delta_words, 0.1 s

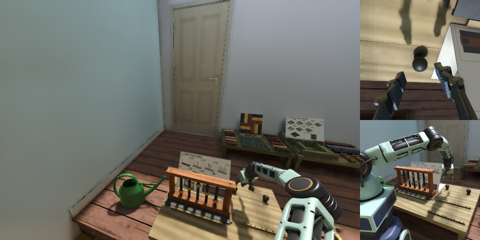R 437 763 676, -5 92 38, -99 0 -12, 60. Base. Camera 1066, 0 34 94, 100 0 0

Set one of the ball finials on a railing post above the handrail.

R left 1 down 7 away 3 cw 2 B500500500
